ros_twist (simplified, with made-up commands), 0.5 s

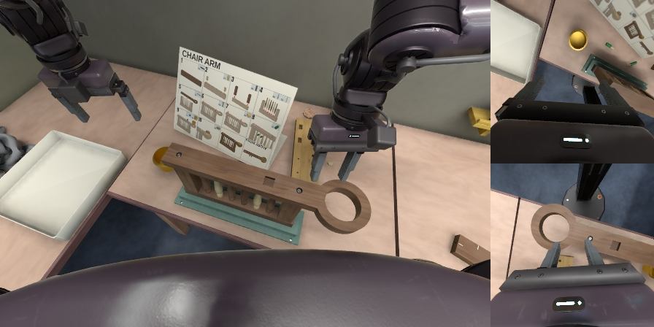R 311 -179 318, -31 4 -95, 1 100 4, 48. L 475 293 334, 0 0 -100, 0 -100 0, 110. Base. Camera 123 -3 684, 51 -2 -86, -4 -100 0

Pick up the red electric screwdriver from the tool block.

right_twist: {linear: {x: 0.124, y: -0.059, z: 0.015}, angular: {x: 0.05, y: 0.03, z: -0.71}}
right_gripper: {position: 0.064}
left_twist: {linear: {x: 0.000, y: 0.000, z: 0.000}, angular: {x: 0.00, y: 0.00, z: 0.00}}
left_gripper: {position: 0.110}
cmd_vel: {linear: {x: 0.000, y: 0.000}, angular: {z: 0.000}}
